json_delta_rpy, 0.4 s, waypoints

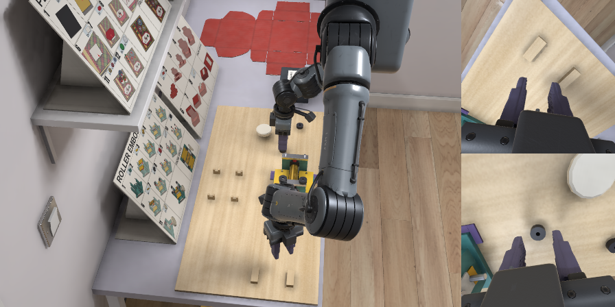R 188 -187 57, 0 0 -100, 0 -100 0, 40. L 153 304 117, 0 0 -100, 87 50 0, 32. Base. Camera 108 1310 1498, 12 -70 -71, -99 -14 -3

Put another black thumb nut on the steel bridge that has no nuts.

{"right": {"position": {"x": 0.5, "y": 0.2, "z": -30.8}, "rotation": {"roll": 0.0, "pitch": -0.1, "yaw": -0.2}}, "left": {"position": {"x": 0.1, "y": 0.0, "z": 0.0}}, "base": {"forward": -0.1, "left": 0.1, "turn_left": 0.0}}
